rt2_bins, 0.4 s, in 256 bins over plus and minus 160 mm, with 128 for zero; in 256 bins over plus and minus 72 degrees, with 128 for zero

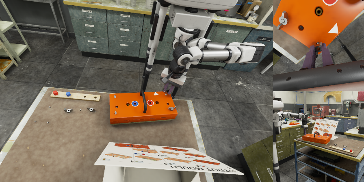R 581 -115 114, 0 0 -100, -47 -88 0, 16. Base. Camera 1061 -318 649, -65 5 -76, -4 99 10

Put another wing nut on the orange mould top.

0 128 128 117 128 128 128 252 128 128 128
